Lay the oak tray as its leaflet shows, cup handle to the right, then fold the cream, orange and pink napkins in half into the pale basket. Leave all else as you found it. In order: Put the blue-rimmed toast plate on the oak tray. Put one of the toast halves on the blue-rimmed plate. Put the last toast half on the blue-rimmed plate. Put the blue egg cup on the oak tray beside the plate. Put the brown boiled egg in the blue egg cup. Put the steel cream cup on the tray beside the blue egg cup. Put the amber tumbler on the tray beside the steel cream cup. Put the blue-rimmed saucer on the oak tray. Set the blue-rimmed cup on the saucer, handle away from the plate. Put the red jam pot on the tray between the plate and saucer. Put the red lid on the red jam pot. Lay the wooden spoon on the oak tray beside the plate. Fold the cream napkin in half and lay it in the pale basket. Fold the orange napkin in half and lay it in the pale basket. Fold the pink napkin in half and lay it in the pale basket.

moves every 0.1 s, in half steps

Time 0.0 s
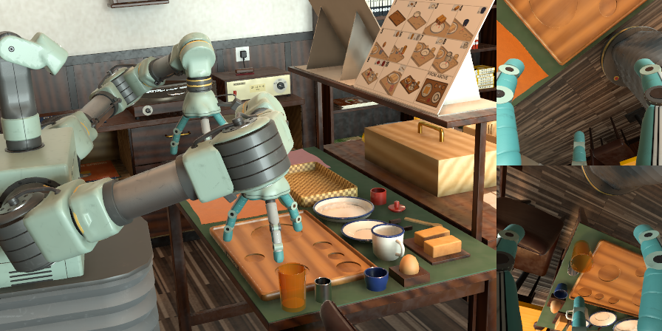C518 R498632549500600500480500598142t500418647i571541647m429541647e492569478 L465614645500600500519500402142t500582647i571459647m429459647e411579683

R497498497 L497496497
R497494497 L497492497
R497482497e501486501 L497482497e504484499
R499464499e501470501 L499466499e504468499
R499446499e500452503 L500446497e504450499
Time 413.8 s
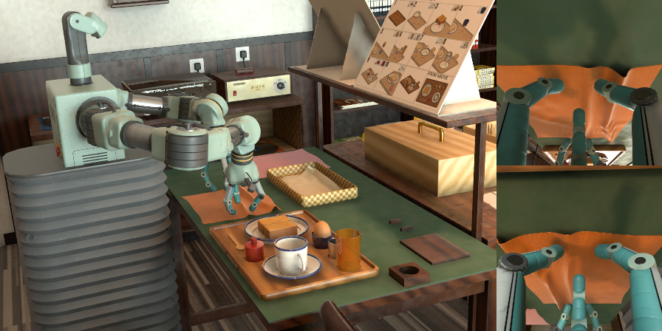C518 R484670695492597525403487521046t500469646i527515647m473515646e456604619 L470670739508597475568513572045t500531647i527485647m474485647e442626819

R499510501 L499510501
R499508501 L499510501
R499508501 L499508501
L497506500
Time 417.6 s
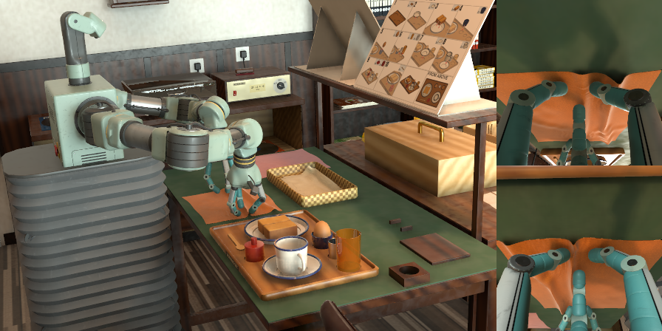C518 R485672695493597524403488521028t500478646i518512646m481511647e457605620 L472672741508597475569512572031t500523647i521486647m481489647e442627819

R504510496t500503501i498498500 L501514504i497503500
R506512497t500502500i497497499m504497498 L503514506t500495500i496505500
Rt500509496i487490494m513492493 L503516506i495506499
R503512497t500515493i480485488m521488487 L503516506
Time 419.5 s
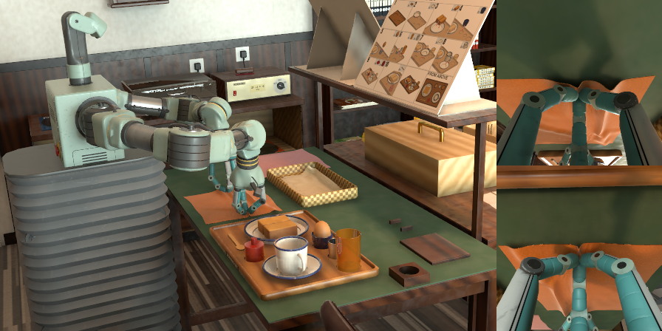C518 R487673694493597524403488521001t500491643i508505644m493504644e457605620 L473673742508597475568512572001t500509643i509495643m494497644e441627820

R499504501i489493493 L496504501i492505495
R500502500m511493493 Lm510506494
L496502501i493504496
R499500499 L494502503
L494500503t500494497
Li492504496
R499500499
hold
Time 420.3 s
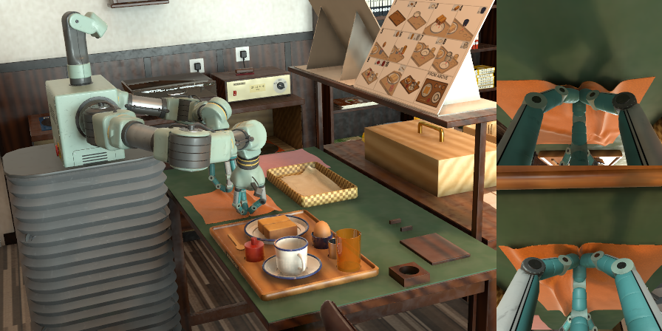C518 R488673694492597524403487521000t500492643i507505644m494504644e457605620 L473673742508597475569513572000t500507643i506496642m495497644e441628821

Lt500494497m511506493
Rt500507497
Li492504495
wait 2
R499498499m512493492 L497498503
R499494499 L497496503
R499492499 L499492501
R499488501 L497488500
R497484503t500503498i493495496m507495496 L497484500t500497499i497502498m506504496
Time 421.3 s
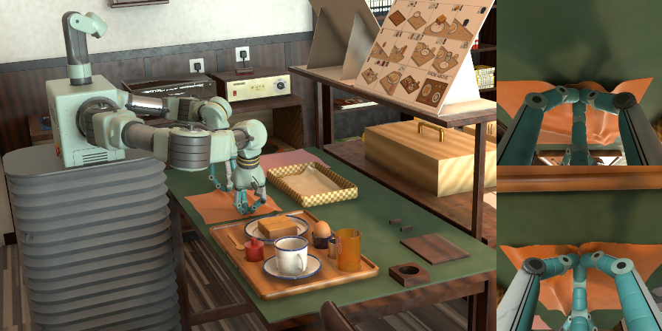C518 R488673694492597524403487521000t500492644i507505644m494504644e457605620 L473673743508597475568513572000t500507643i506496642m495497644e441627821

R497482503t500501500i497498499m503497499 L497482500t500496498i495503497m508505495
R499480501 L497480500t500504503i505497504m497498503
R497480500t500501500 L499480501t500501503i502498504m499500503
R497478500t500502499i496497498 L499478501m500500502
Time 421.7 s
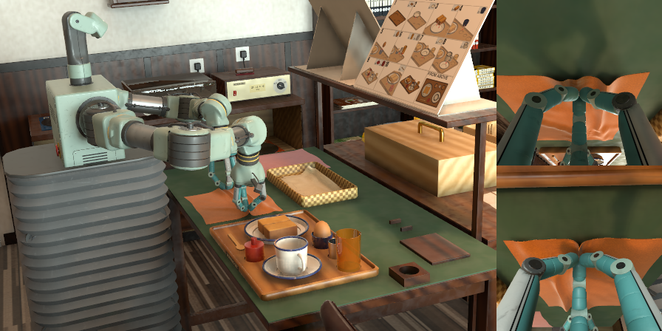C518 R488670694492597524403487521001t500491645i507505644m494504645e457604620 L473670742508597475568513572003t500510646i509495645m493496646e442625821

R497478500m504498498 L499480501t500497501i498501502m503502501
R499480501t500503499 L497480500t500495500i496502500m504502500
R499484501 L496484501t500495500i496503500m503502500
Lt500497499m502501499
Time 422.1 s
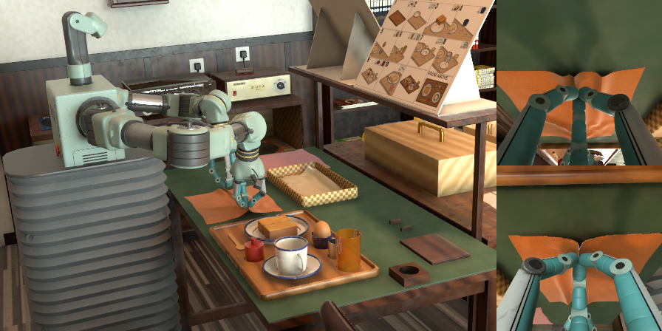C518 R488667694492597524403487521000t500491645i507504644m494504645e457603619 L473667742508597475568513572000t500507648i508495647m494496648e442623821

Rm504497498 Lt500495497i494504497m507505496
L499496501t500494497i494504496
L496498501t500495498
Ri496497498 L490496499t500504500i502498499m498499499
L484496496t500519500i515491500m484491500
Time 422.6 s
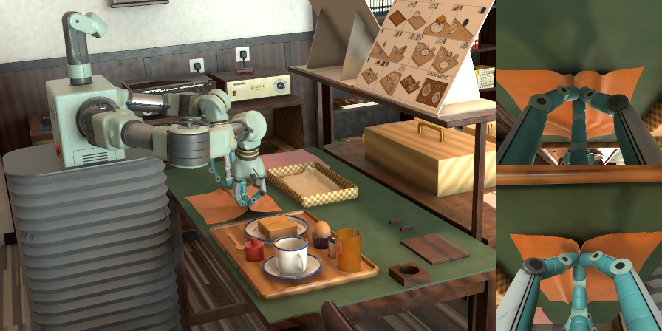C518 R488667694492597524403487521000t500491645i507505645m495503645e457603619 L473667742508597475568513572000t500508648i508496647m494496648e442623821

Rt500503499 L483494494t500523499i522487500m476487499
L487494493t500523499i521488500
L491496494
L493496496
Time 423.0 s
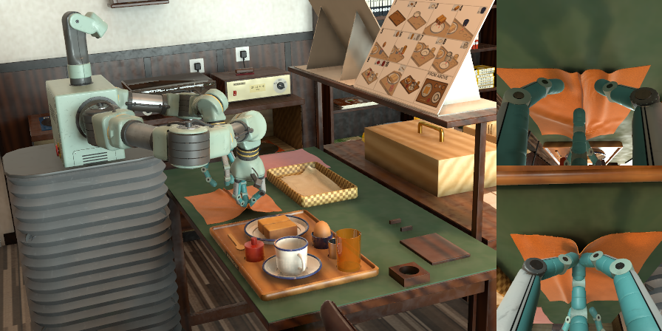C518 R488667694492597524403487521000t500491645i507505645m495502645e457603619 L471666741508597475568513572048t500533647i528484647m472484647e442623820

L493498496i502499500m497498500
L494498494
L494498494
L496500493
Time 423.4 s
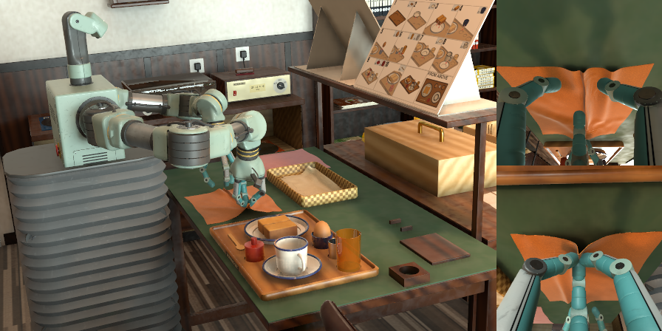C518 R488667694492597524403487521000t500491645i507505645m495502645e457603619 L470666740508597475568513572053t500535646i530483647m470483647e442623820

L497500494
L500500494
L501500496
L503500497
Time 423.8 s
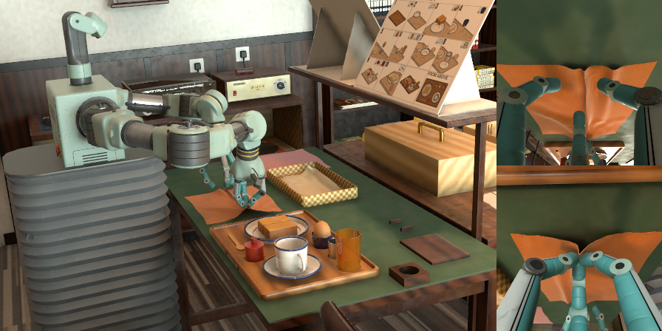C518 R488667694492597524403487521000t500491645i507505645m495502644e457603619 L470667739508597475568513572054t500535646i530483647m470482647e443623819

L503502497
L504504499
L501508499
L500510500
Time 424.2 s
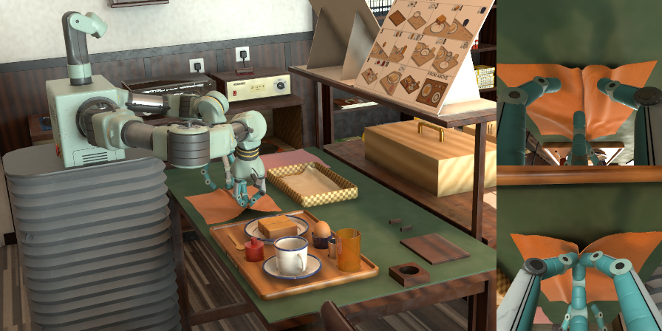C518 R488667694492597524403487521000t500491645i507505645m495502644e457603619 L471668739508597475568513572054t500535646i530483647m470482647e443624818

L499510501
Rt500504498 L499512501
L499512501
L497514500
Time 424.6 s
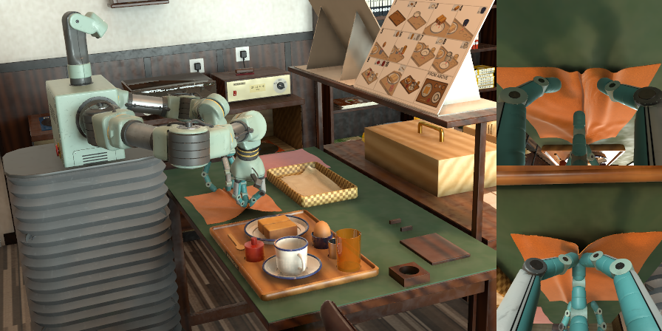C518 R488667694492597524403487521000t500491645i507505645m495502644e457603619 L472669739508597475568513572054t500535646i530483647m470482647e443625818

L497512500
L496510501
L499506501
L499506501
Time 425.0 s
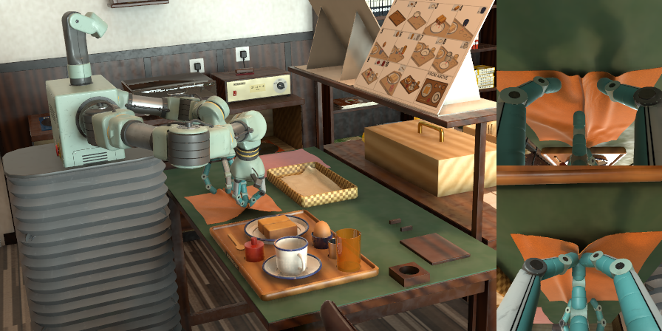C518 R488667694492597524403487521000t500491645i507505645m495502644e457603619 L471671739508597475569513572053t500534646i530482646m470482647e442626818

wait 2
Lt500501501
Rm504499498 Li501501501
Lt500502501
hold
Ri495497497
hold
L496506501t500496500i497503500m504503500
hold
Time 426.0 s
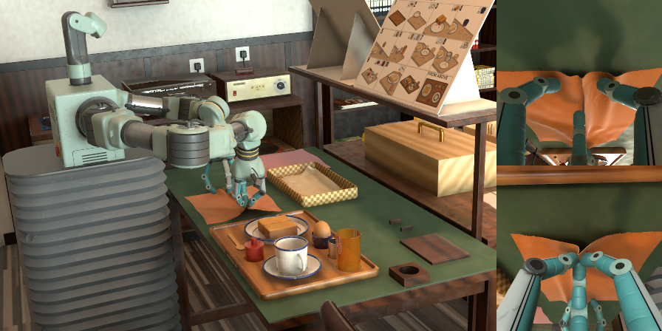C518 R488667694492597524403487521000t500491645i507505645m496502644e457603620 L471671739508597476569512572052t500534647i530482646m471483647e442626818

L492506503t500495500i496503500m504503500
L490508501t500495500m505502500
L487508501t500495500m505502500
L487508501t500495500i497503500
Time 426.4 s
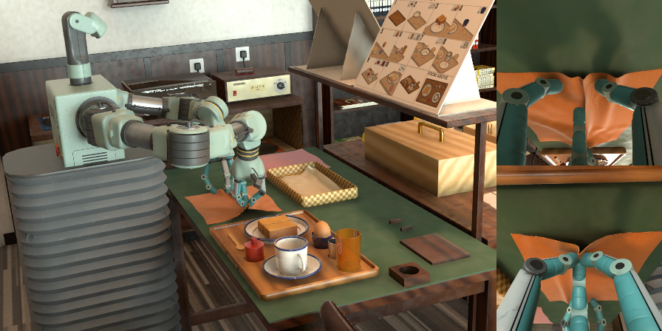C518 R488667694492597524403487521000t500491645i507505645m496502644e457603620 L471671739509597476569512572044t500531647i527483646m476486647e442626819

L487508501t500494500i497503500
L486508503i497503500
Li497503500
L487508501t500495498i497503499m504503498
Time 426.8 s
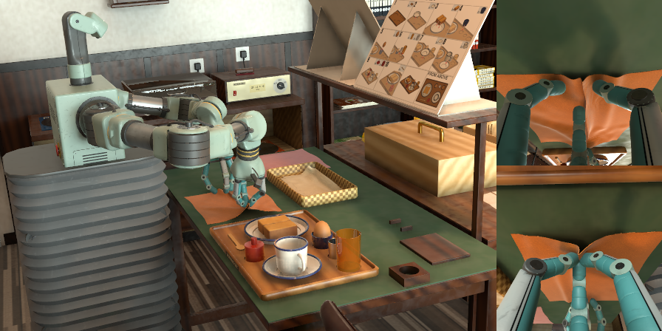C518 R488667694492597524403487521000t500491645i507505645m496502644e457603619 L470672739509597476569511572038t500528647i524485646m478487647e442627819

Lt500488496i489508495m514508494
Lt500483493i482511491m520512490
Lt500486495i485509493m516509492
Lt500494498i494504498m506504498
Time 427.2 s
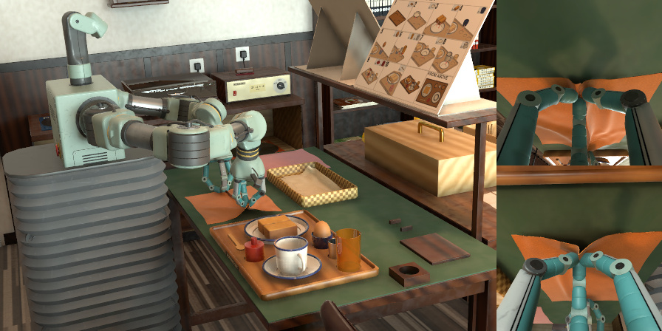C518 R488667694492597524403487521000t500491645i507505645m496502644e457603619 L469673739508597476569512572002t500512641i508495639m495497638e442628819

Lt500512505i513493507m484491508
Lt500515506m480489509
Lm484491506
Lt500511504i507496503m493496502
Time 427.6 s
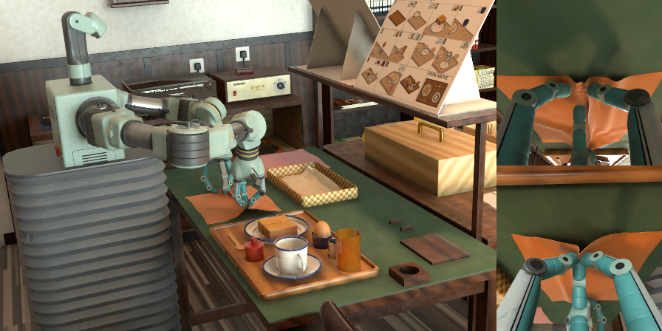C518 R488667694492597524403487521000t500491645i507505645m496502644e457603619 L469672739508597475569513572028t500521645i518490645m478488647e442627819

Lt500509503i506496502m499499500
Lt500510503i506496502
Lt500506503i503498502m502501500
L500506503t500499502i499501502m505502500
L503508503i498501501
L503512503t500497501i497502501m505503500
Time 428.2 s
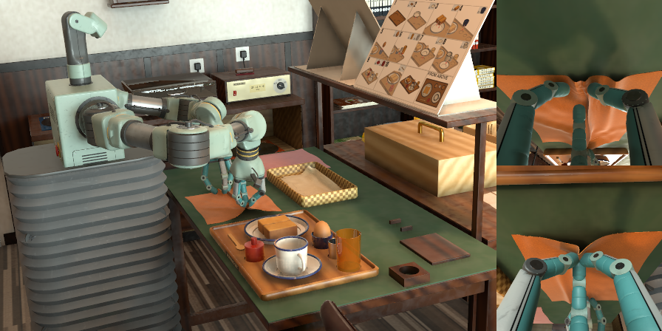C518 R488667694492597524403487521000t500491645i507505645m496502644e457603620 L469672739508597475569513572027t500520646i519488646m481489647e442627819

Lt500496500i496503500m505503500
L500512503t500496500m505503500
Lt500495500m505503500
L499512504i497505500m505503500
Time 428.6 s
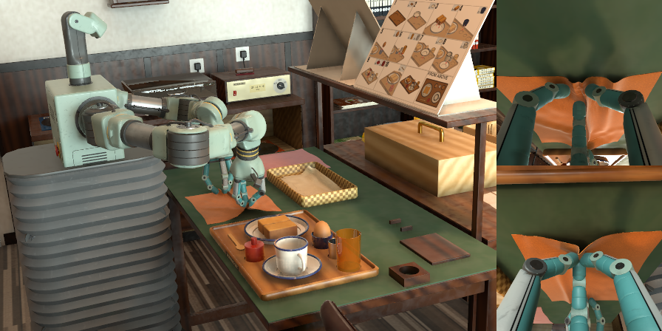C518 R488667694492597524403487521000t500491645i507505645m496502644e457603620 L470672740508597475568513572019t500517646i516488646m486492647e442627819

Lt500496500i497505500m505503499
L494510503t500496500i497505500m505503499
L493508501m505503500
L492508503t500496500i497505500
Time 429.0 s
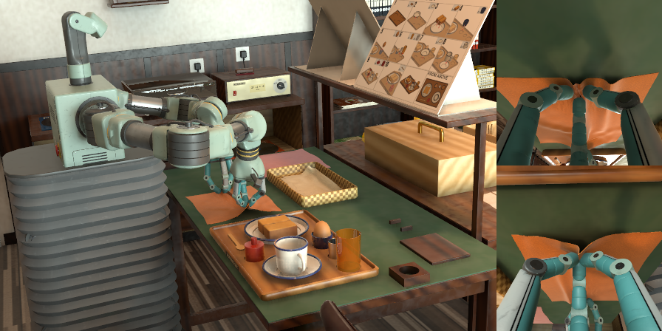C518 R488667694492597524403487521000t500491645i507505645m496502644e457603620 L470672741509597476568512572010t500514646i512491646m491495646e441627820

Lt500496500i497504500m504502500
L492506503t500495500i497503500m505503499
Lt500496500i496503500m505503499
L493504501t500495500i496504500m506503499
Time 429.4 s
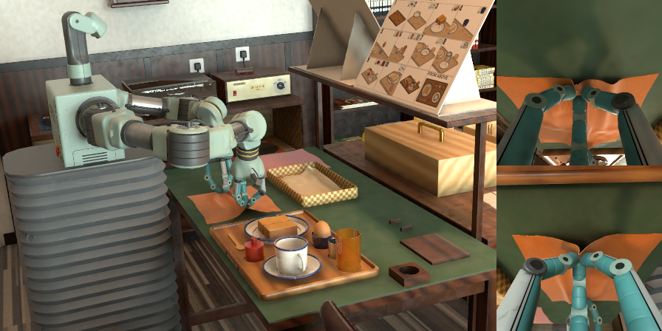C518 R488667694492597524403487521000t500491645i507505645m496502644e457603619 L470672741509597475569512572004t500511647i510493647m493496648e441627820

Lt500494500i495504500m502501499
Lt500498499i494505499
L493506501i493505498
Lt500495498i496504497m505504497
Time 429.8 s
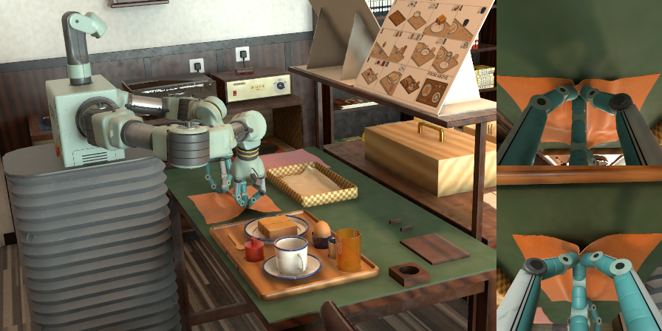C518 R488667694492597524403487521000t500491645i507505645m496502644e457603619 L469672741508597475569513572002t500511648i508495648m493495648e441627821

Lt500489495i490507493m512508493
Lt500484493i485510489m518511489
Lt500483491i482512487m520513486
hold
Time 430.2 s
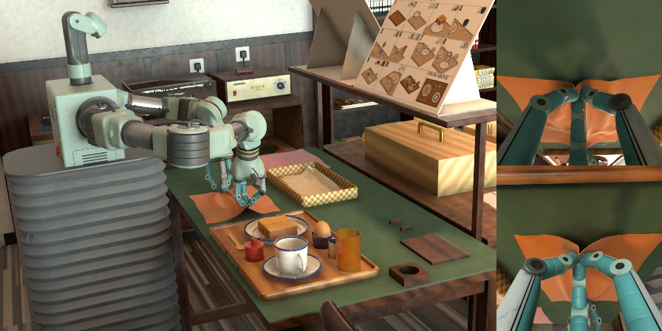C518 R488667694492597524403487521000t500491645i507505645m496502644e457603620 L470672741508597475568513572000t500509647i506494647m496495648e441627821

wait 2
L496500499
L497498497
L499494499
L499490499
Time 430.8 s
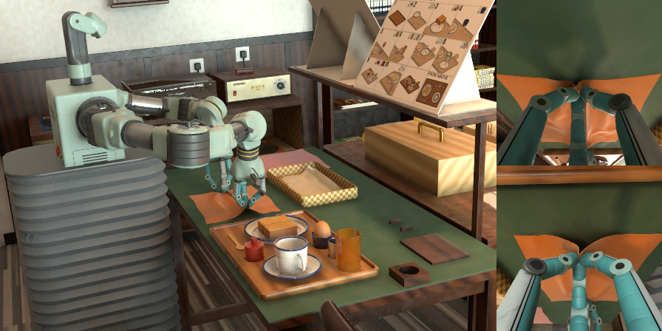C518 R488667694492597524403487521000t500491645i507505645m496502644e457603619 L470672741508597475568513572000t500509647i506495647m495495648e441627820

L497486500
L497484500t500486493i486510491m516512489
L497480503t500490495i491507494m511509492
L497480503t500491496i492506495m509508494
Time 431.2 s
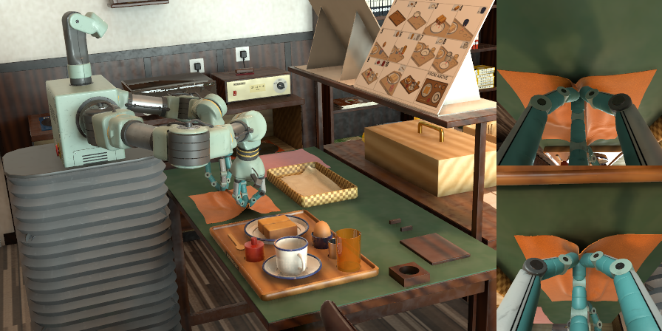C518 R488667694492597524403487521000t500491645i507505645m496502644e457603619 L470669741508597475568513572000t500509648i506495647m495495648e442626820

L497480503
L499482501
L497484500
L497486500
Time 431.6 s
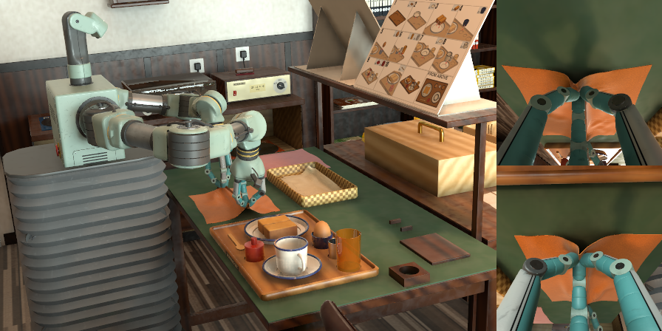C518 R488667694492597524403487521000t500491645i507505645m496502644e457603619 L470667741508597475568513572000t500509648i506495647m495495648e442624820

hold
hold
hold
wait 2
R497492500 L499492501
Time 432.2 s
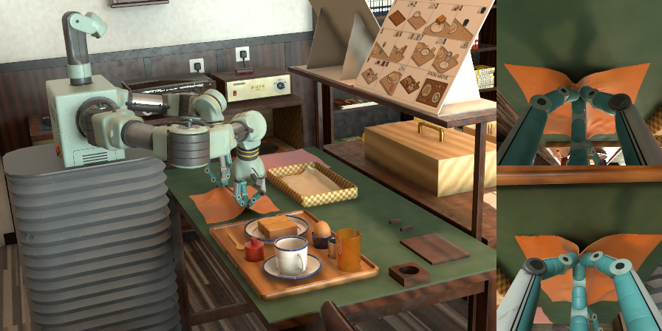C518 R488667694492597524403487521000t500491645i507505645m496502644e457603619 L470666741508597475568513572000t500509648i506495647m495496648e442623820

R496486501 L499486501
R494478500500498500500 L500478500500498500500
R494474500 L501474501
R494470500500498500500 L501470501
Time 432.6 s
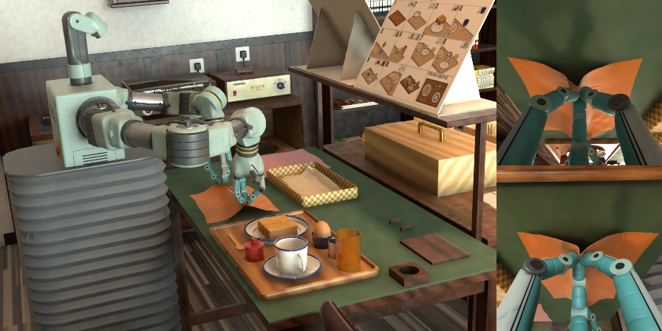C518 R487664694492597524403487520000t500491645i507505645m496502644e457602619 L470664741508597475568513572000t500508647i506495647m495498647e443621820

R494466500500498500500 L501468501500498500500
R496462501501496499500 L500464500500498500500
R496458501 L501460499
R496456501 L501454499500498500500
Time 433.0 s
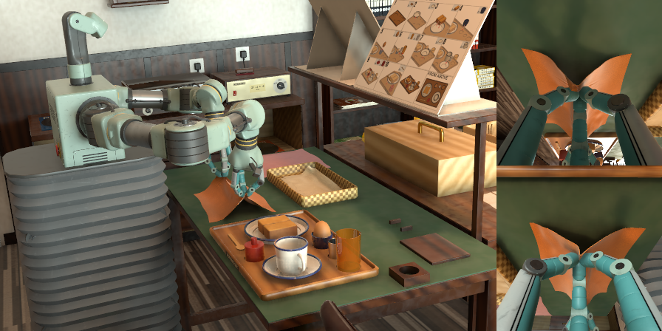C518 R487659694492597524403487519000t500491645i507505645m496502644e456601619 L470659741508597475567513573000t500508647i506495647m495498647e444618820

R496452501 L503452500501498499500
R496450501500500497500 L501450501
R497448503 L501450501503500497500
R499448504 L503450500
